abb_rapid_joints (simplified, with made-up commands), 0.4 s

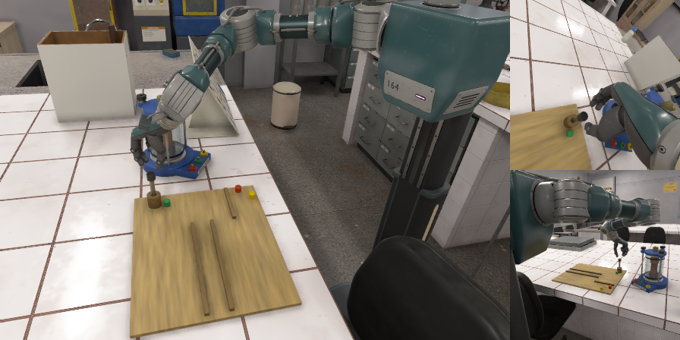R joints 82 47 -98 89 48 -85 107, 615 -287 144, 0 0 -100, 54 -84 0, 34, tips 15 22 124, 24 71 126, 6 71 125, -10 40 66, -21 39 60. Torso joints 822. Base. Camera 785 511 644, -43 -72 -55, -87 49 4
MoveAbsJ [81.6,46.8,-98.3,88.7,47.7,-84.9,106.8], v10, fine, tool0;
g_MoveTo 33.6;
Set_thumb [15.1,22.5,123.9];
Set_index [23.6,71.2,125.9];
Set_middle [6.3,71.0,125.0];
Set_ring [-9.9,40.3,66.0];
Set_little [-21.3,39.2,59.6];
Set_torso [821.6];
Set_base [0.0,0.0,0.0];

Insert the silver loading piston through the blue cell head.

MoveAbsJ [81.1,45.8,-98.1,87.6,47.5,-84.7,106.9], v30, fine, tool0;
g_MoveTo 33.7;
Set_thumb [15.0,23.1,124.1];
Set_index [23.6,72.0,126.0];
Set_middle [6.3,71.2,125.1];
Set_ring [-9.9,39.6,65.9];
Set_little [-21.2,39.2,59.4];
Set_torso [813.4];
Set_base [-0.1,0.0,0.0];
